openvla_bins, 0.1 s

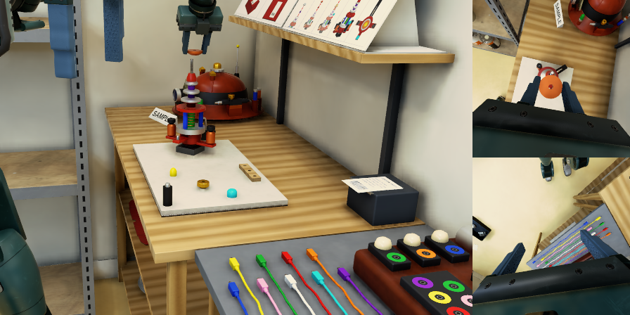R -163 -112 611, -4 95 32, 20 -31 93, 110. L -112 -294 1460, -19 66 72, 95 -6 30, 42. Base. Camera 1273, 4 -95 -32

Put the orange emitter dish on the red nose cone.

128 128 128 128 128 128 255 128 128 128 128 128 128 77 128 128 128
